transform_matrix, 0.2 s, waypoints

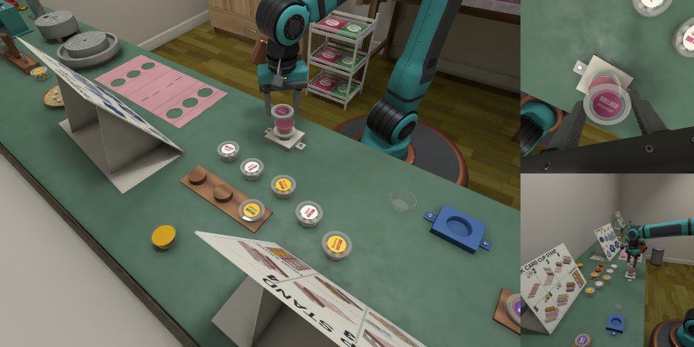R 520 154 103, 0 0 -100, 99 -14 0, 58. Camera 682 761 585, -10 -65 -76, -97 22 -6
matrix: 0.135 0.991 0.000 0.520 0.991 -0.135 -0.001 0.154 -0.001 0.000 -1.000 0.103; gripper: 0.058

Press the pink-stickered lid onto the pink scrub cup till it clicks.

matrix: 0.137 0.991 0.002 0.514 0.991 -0.137 0.005 0.155 0.005 0.001 -1.000 0.079; gripper: 0.049
